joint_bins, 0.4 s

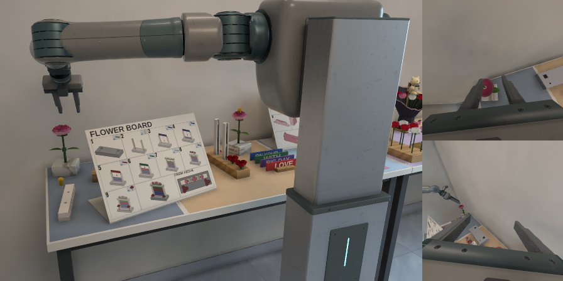R joints 45 34 -15 117 -104 72 7, 658 -128 485, 51 79 -35, 76 -60 -25, 128. L joints 81 80 -93 82 -87 41 -5, 664 665 267, 61 -5 -79, -9 -100 0, 54. Torso joints 805. Base. Camera -806 600 585, 90 -32 -31, -33 -94 1

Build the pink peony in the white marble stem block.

128 128 128 128 128 128 128 255 127 114 116 143 143 118 96 95 129 128 128 128
